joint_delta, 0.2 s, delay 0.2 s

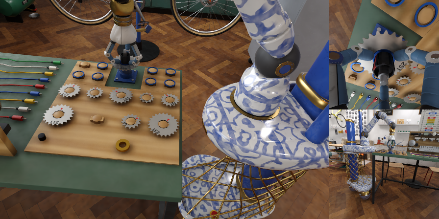R joints 4 35 -34 99 24 53 -127, 477 -231 930, 0 0 -100, 19 98 0, 40, tips 0 -29 133, 24 14 132, -24 14 133. Torso joints 530. Base. Camera 460 484 1401, -15 -69 -71, -99 13 8

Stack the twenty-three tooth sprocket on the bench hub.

R466457464488478555520538t500478514i518510513m482510513
